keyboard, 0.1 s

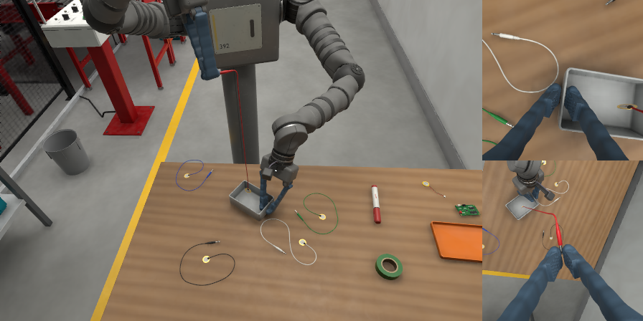R -88 326 564, 18 91 -36, 41 -41 -82, 2. L 22 777 542, -27 91 -32, -77 0 64, 7. Camera 806, -5 72 69, 100 7 0

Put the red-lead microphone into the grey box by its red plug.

R> x1 L> z7
